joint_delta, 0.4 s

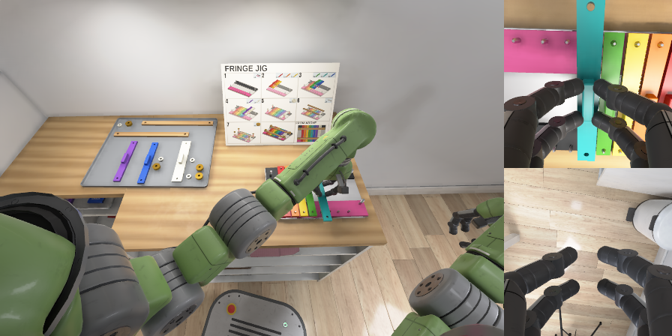R joints 40 -5 85 37 110 160 45, 423 -485 94, 0 0 -100, 91 42 0, 18, tips 18 -17 147, 18 17 146, -18 17 146, -18 -17 146. L joints -37 15 76 17 51 -135 13, 492 -115 79, 0 0 -100, -26 97 0, 7, tips 18 11 146, 18 -11 146, -18 -11 146, -18 11 146. Torso joints 618. Base. Camera 105 15 655, 58 14 -81, 24 -97 0

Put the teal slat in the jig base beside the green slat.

R500500500500500500500501i500500500m500500500r500500500 L522546436502481527459493t500490496i500516493m500516493r500484493 B500500500
